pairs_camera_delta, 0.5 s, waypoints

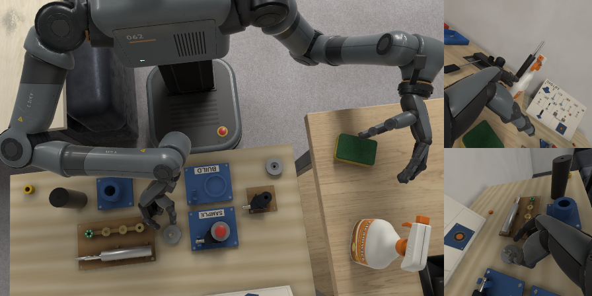R -153 195 941, 31 82 47, -94 21 25, 15, tips 17 24 124, 25 68 125, 6 44 75, -13 40 67. L 339 16 738, -72 67 20, -65 -74 16, 96, tips 17 13 122, 29 -106 124, 6 -107 125, -18 -107 121. Camera 1013, 0 -20 -98

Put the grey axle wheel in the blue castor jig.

R: position x=+14 y=+32 z=+17 rotation rx=+0.6 ry=+0.0 rz=+0.0 thumb thumb_x=+0 thumb_y=+0 thumb_z=+0 index index_x=+1 index_y=+0 index_z=+0 middle middle_x=+0 middle_y=+0 middle_z=+0 ring ring_x=+0 ring_y=+0 ring_z=+0 | L: position x=+0 y=+0 z=+0
